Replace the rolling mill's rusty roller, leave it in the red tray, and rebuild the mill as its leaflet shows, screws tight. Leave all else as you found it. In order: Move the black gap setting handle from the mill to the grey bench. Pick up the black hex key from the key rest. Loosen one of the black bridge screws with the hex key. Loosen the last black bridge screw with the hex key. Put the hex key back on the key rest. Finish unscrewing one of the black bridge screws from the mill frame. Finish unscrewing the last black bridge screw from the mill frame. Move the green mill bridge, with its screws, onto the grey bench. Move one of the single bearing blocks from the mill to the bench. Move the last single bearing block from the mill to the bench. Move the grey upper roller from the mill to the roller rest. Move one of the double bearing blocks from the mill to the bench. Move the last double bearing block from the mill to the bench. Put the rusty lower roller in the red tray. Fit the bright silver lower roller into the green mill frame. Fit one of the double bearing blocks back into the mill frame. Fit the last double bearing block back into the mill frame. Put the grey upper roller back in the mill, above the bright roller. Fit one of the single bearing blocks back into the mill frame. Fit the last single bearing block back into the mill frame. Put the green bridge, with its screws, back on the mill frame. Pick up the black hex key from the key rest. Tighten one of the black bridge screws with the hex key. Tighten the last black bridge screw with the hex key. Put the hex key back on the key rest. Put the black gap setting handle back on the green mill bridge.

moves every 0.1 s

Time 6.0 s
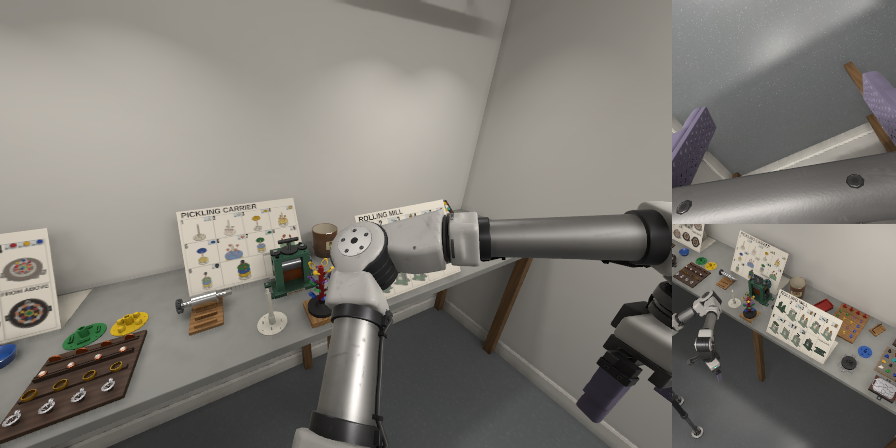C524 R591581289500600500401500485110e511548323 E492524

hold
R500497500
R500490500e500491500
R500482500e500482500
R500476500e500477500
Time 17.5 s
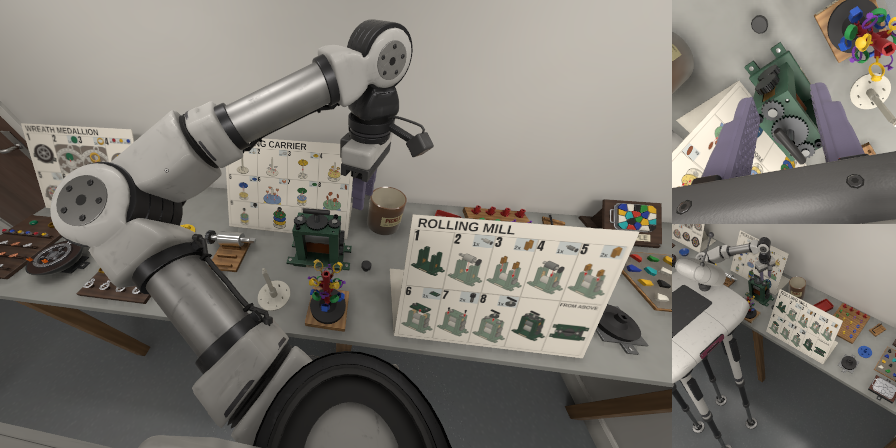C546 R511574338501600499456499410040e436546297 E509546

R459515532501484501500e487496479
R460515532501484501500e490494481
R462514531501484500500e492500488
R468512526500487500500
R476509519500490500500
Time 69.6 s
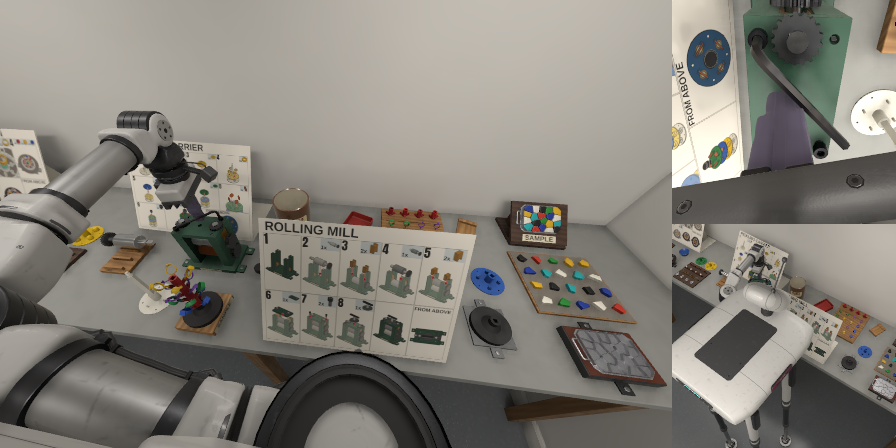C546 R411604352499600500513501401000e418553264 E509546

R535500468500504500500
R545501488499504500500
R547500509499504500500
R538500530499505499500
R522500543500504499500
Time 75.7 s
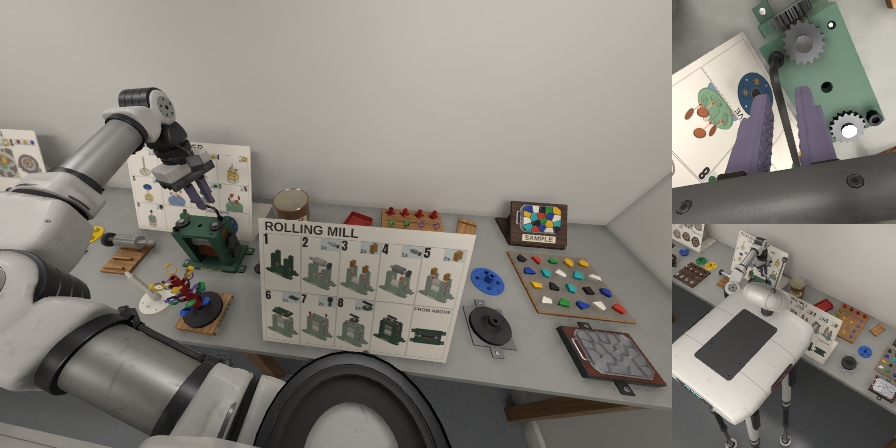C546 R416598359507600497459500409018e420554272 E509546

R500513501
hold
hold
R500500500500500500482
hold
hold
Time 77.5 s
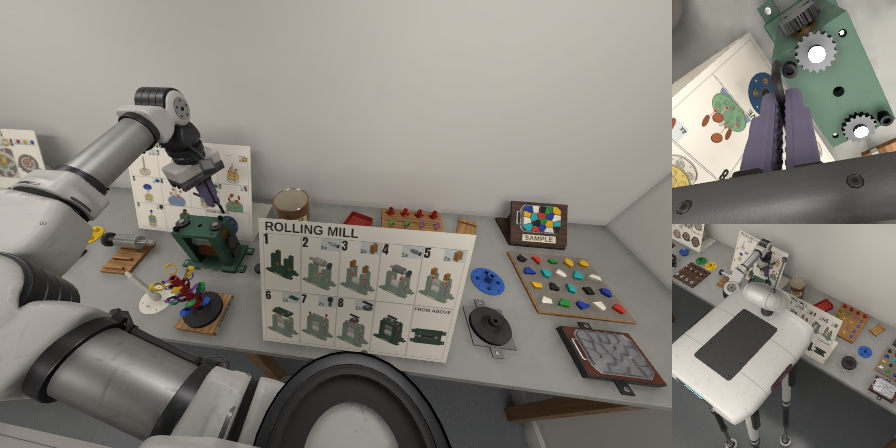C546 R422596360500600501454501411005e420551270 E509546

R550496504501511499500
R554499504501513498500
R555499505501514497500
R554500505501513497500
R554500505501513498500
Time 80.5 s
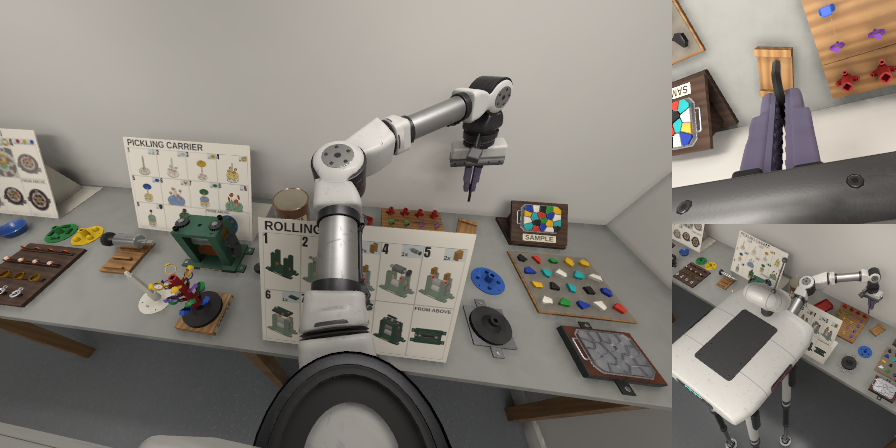C546 R594594374522597492407523530005e505556333 E509546

R551500503500512498500
R543500503500509498500
R531500502500507499500
R516500502
hold
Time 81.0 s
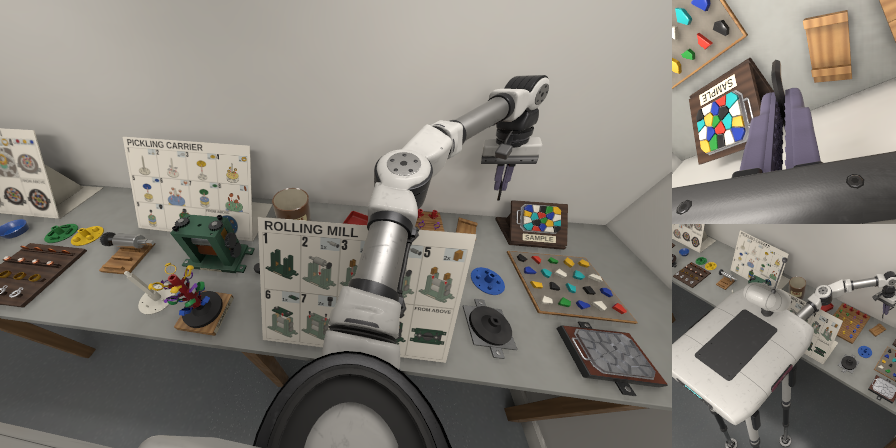C546 R613594375522597488414525544005e529558330 E509546

hold
hold
hold
R501500500
Re500491498
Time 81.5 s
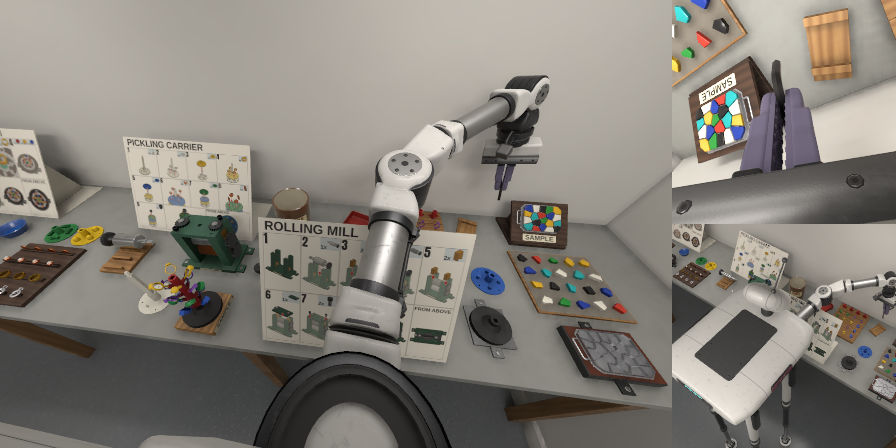C546 R613594375523597489414525543005e529558330 E509546

Re498481495
R500499499e497479494
Re500481494
R500500500e502482493
Re503482492
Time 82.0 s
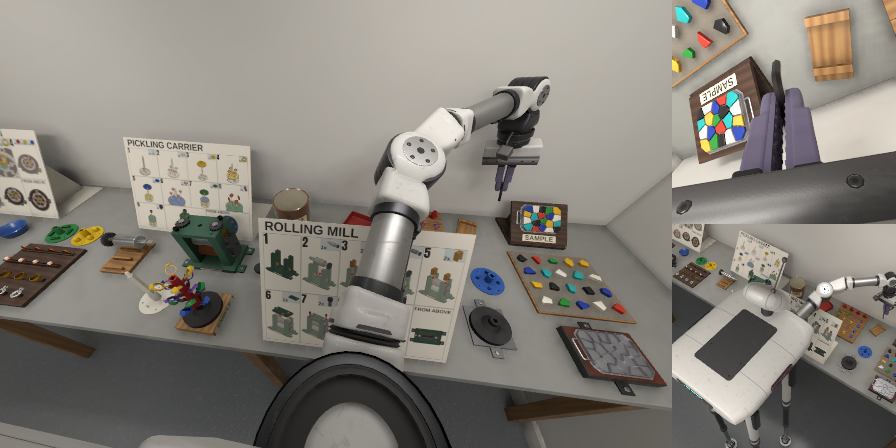C546 R613595375522597489414525543005e529548327 E509546

R500500500e504483492
R500500499500501500500e505484491
Re507485490
Re508486490
Re508487490
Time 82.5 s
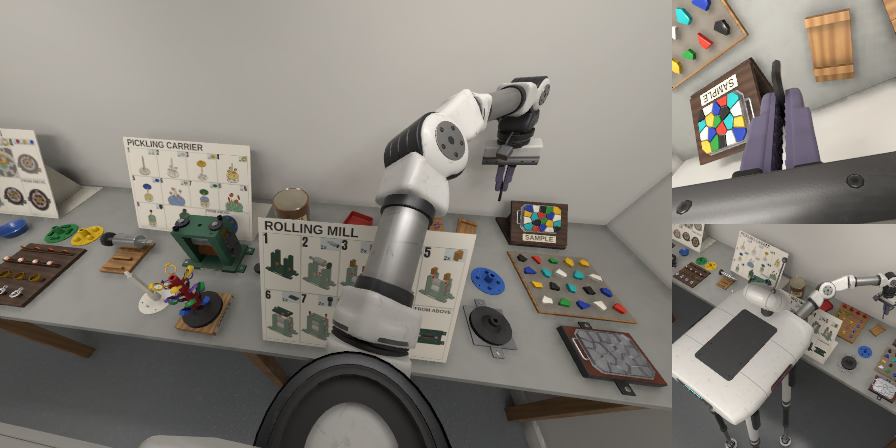C546 R613595375522597488414525544005e532540322 E509546

Re507489492
hold
hold
hold
R500512500
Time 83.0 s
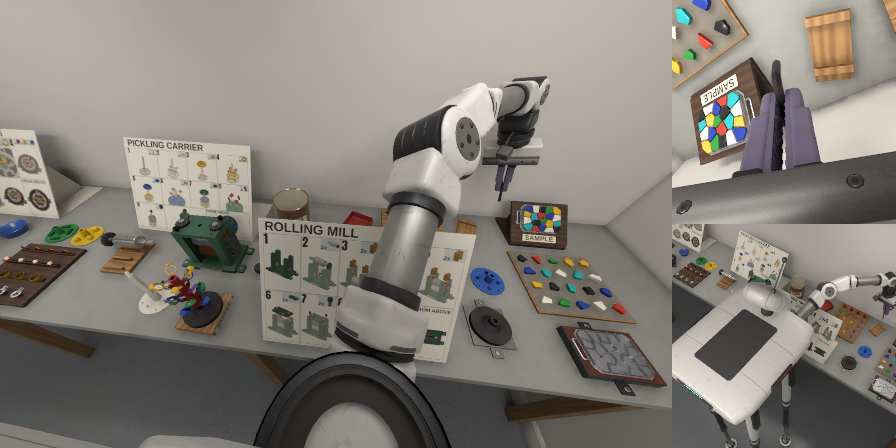C546 R613595375523597489414525544005e534537320 E509546

R500525501e494511508
R500537501e490520514
R501543502500499499500e488526517
R501546501e488530517
R500544501e490531515
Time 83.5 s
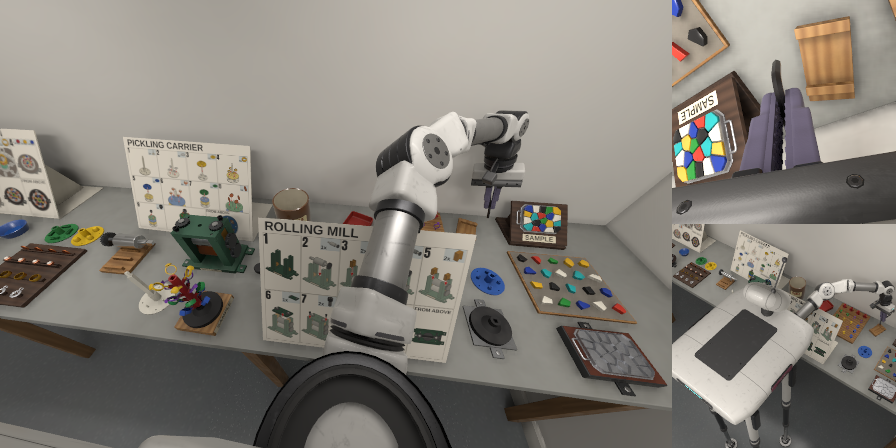C546 R614614375523597488414526544005e529548327 E509546

R500536501e493525510
R500526501
R501514500
R500505499
hold
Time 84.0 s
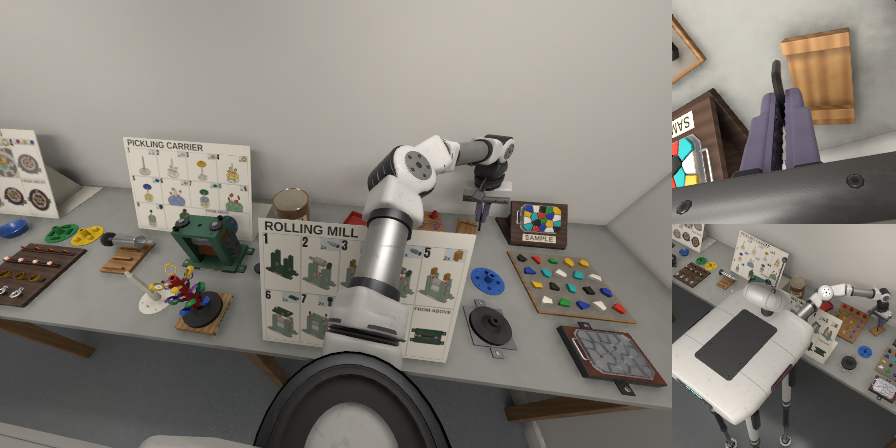C546 R614626375523597488414526544005e527556330 E509546

hold
hold
hold
R500508500499500500508
R500516500
R500520500
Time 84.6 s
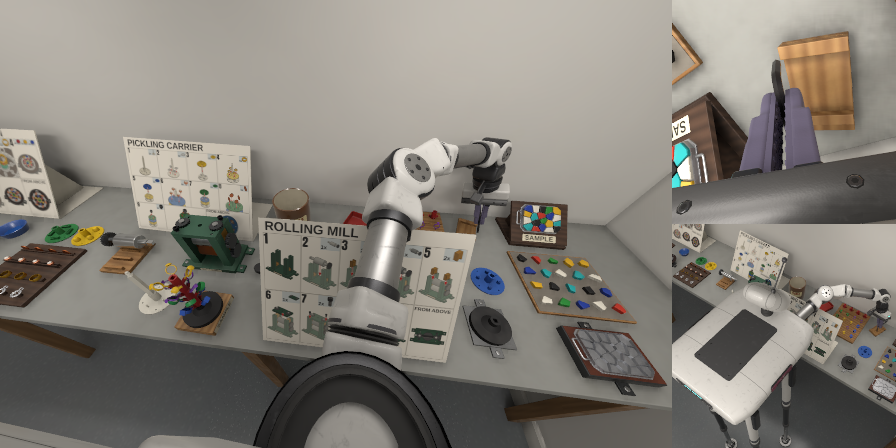C546 R614629375523596488414526543005e528558330 E509546

R500518500
R499514500
R499509500
R498506501
R497503502
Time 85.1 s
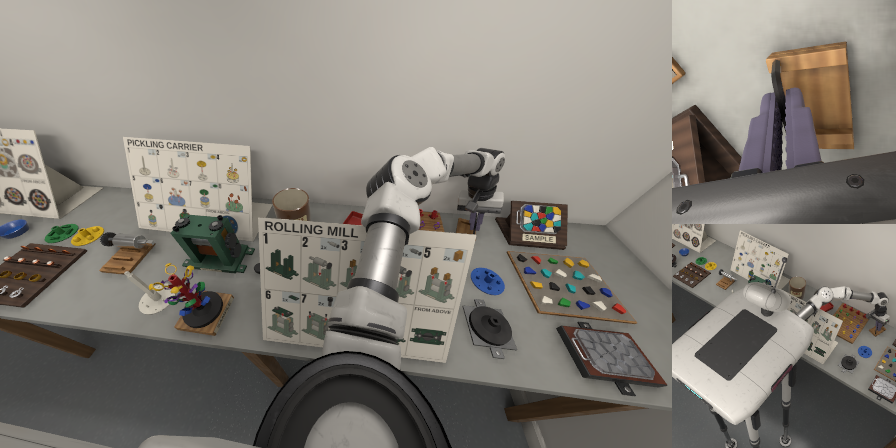C546 R613635375523596488414526543005e528561331 E509546

R494504503502499503500
R493505504503500506500
R493506504504500507508
R493507503504500508500
R493507503504500509500
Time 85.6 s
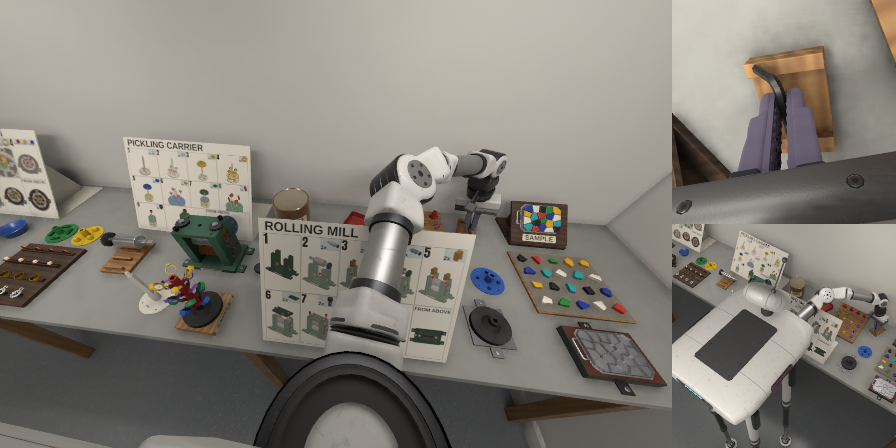C546 R610637377515599492412516544006e530560330 E509546

R494506503505500509500e510503498
R495506503505500509500
R495506502504500508500
R497506502503500505500
R498506501501500502500
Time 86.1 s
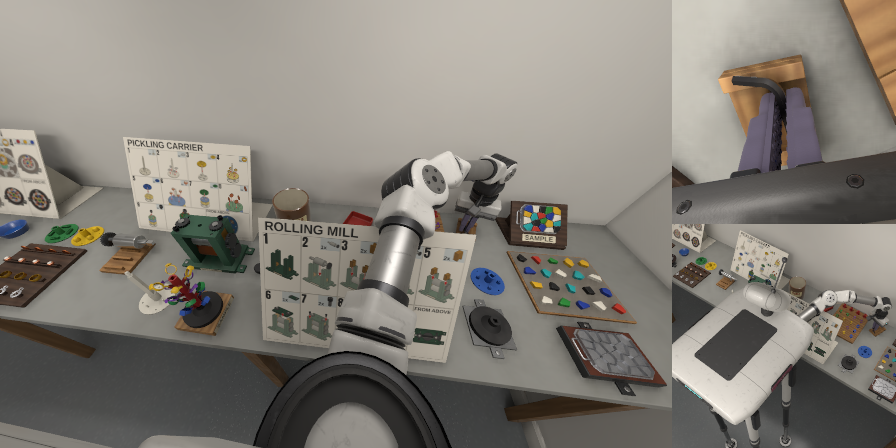C546 R607640379501600500411501545006e534561329 E509546

R498508501
R498508501
R499505501500500500508
R499502500
hold
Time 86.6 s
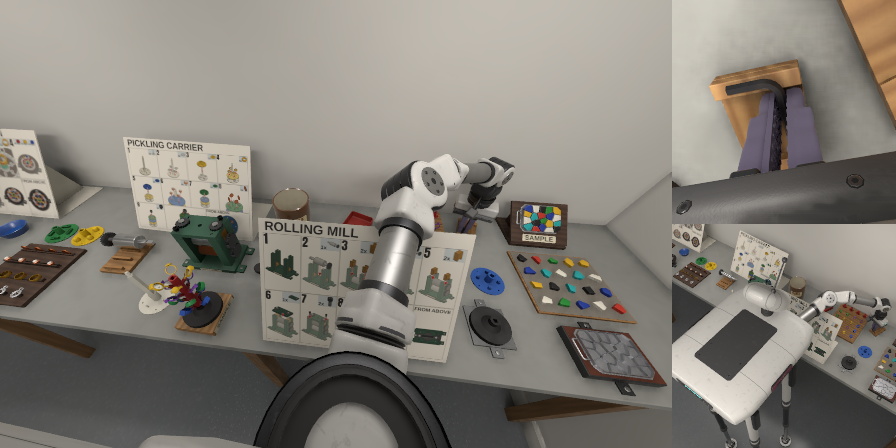C546 R607643379500600500411501545007e534562329 E509546

hold
hold
hold
hold
R500500500500500500511
hold
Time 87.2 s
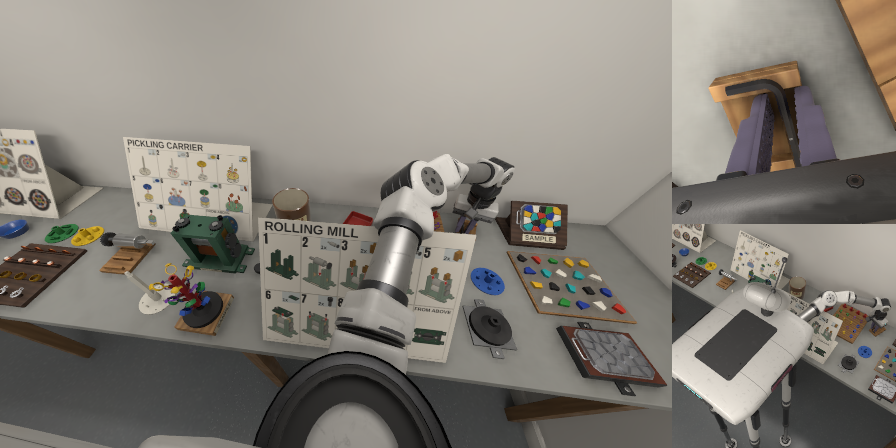C546 R607643379500600500411500545018e534562329 E509546

hold
hold
R500494500
R500483500
R500471500
R500463500
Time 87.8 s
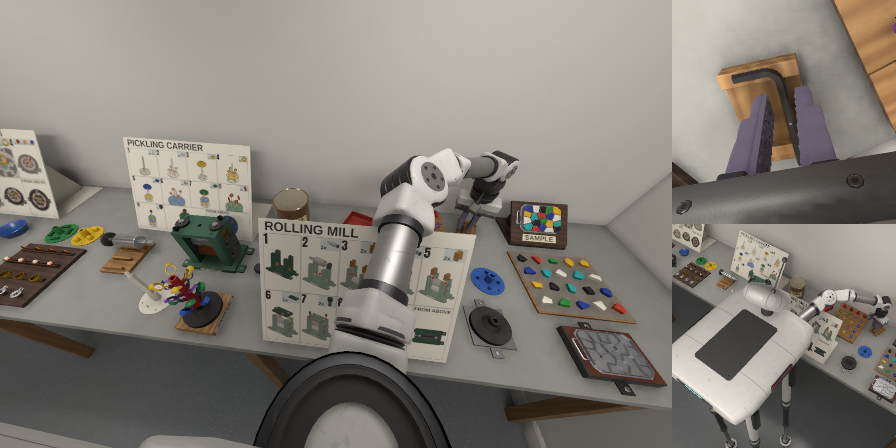C546 R607636379500600500411500545018e533559328 E509546

R500463500e497489499
R500469500
R500480500
R500491500
hold
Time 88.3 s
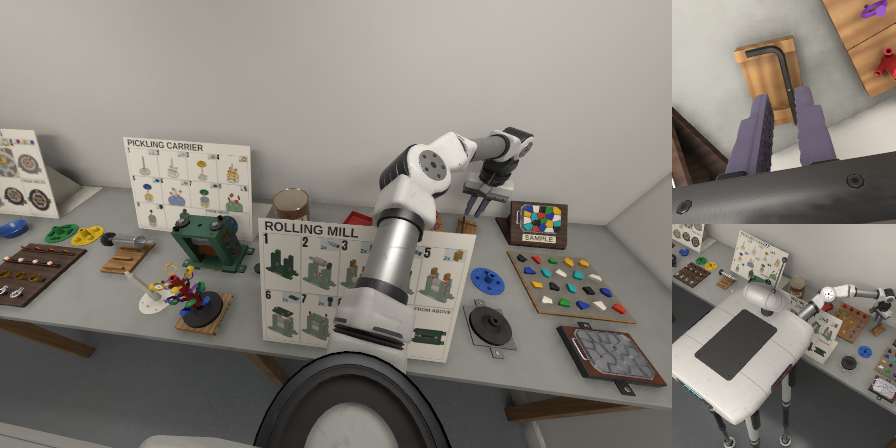C546 R607623379501600500411500545018e532554328 E509546

hold
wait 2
B500502500
B500505500
B499510500
B499516500
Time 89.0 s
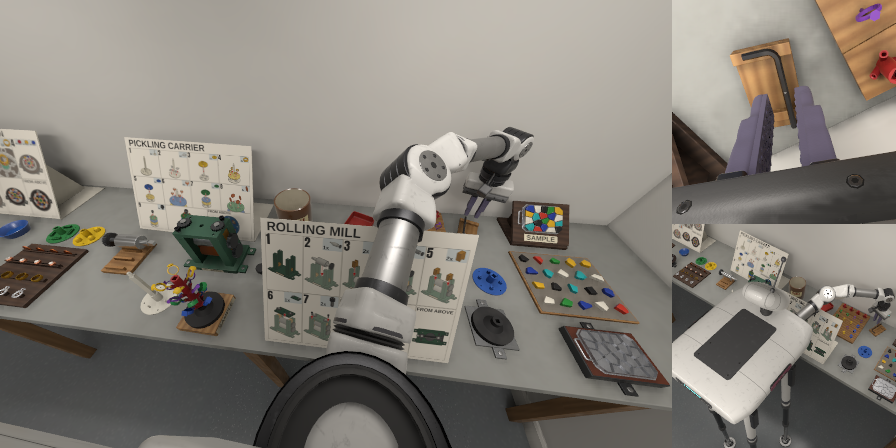C546 R607623379500600500411500545018e532554328 E509546

R500499500 B499521500
B499526500
B499530500
B498534500
B498537500
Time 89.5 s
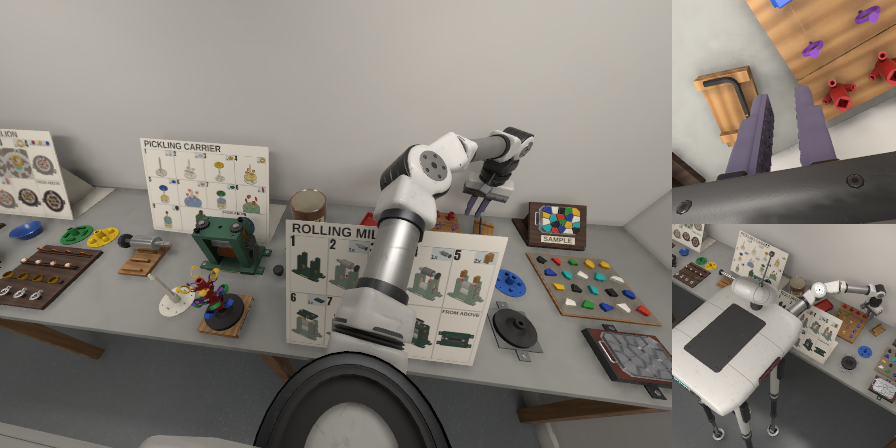C546 R607623379500600500411500545018e532554328 E509546

B498540501
B498542501
B498543500
B498543500
B498543500
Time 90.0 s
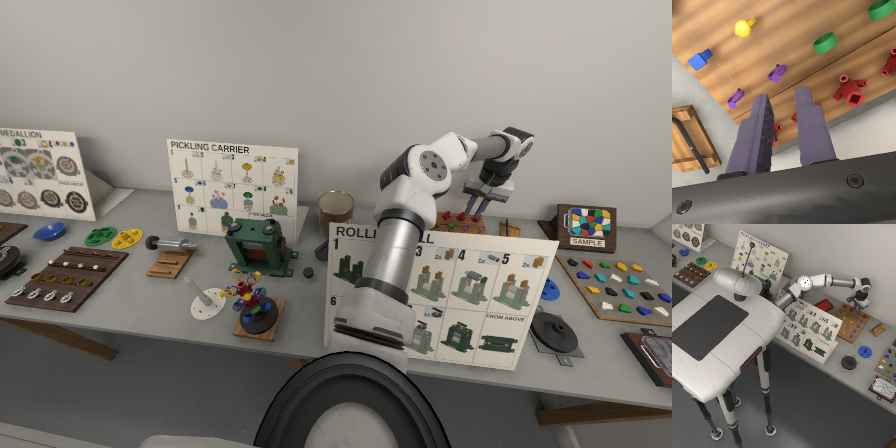C546 R607623379500600500411501545018e533554328 E509546

B498543500
B498541500
B498539500
B498536500
B498533500
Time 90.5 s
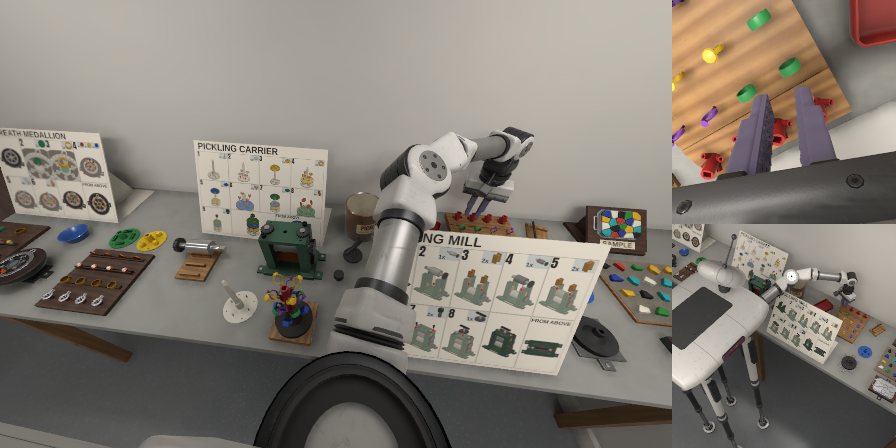C546 R607623379501600500411501545018e533554328 E509546

B499529500
B499525500
B499519500
B499514501
B499509500
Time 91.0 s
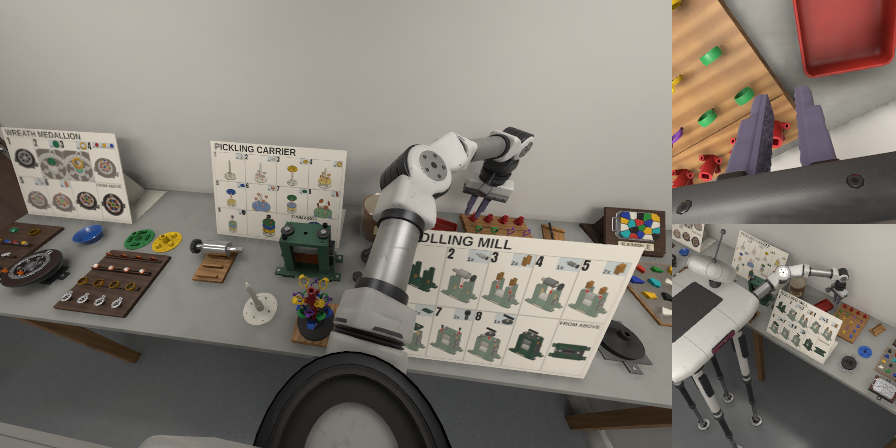C546 R607623379501600500411501545018e532554328 E509546

hold
hold
hold
hold
hold
